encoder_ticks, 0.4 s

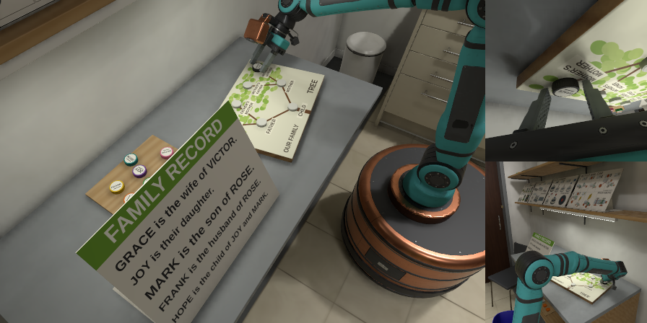R joints 35 7 104 44 60 -89, 712 -296 39, 54 35 -76, -55 84 0, 49. Base. Camera 782 695 763, 0 -61 -79, -100 3 -2
2449,2131,3237,2551,2727,1040,49,0,0,2048

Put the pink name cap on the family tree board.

2449,2126,3226,2544,2738,1053,49,0,0,2048
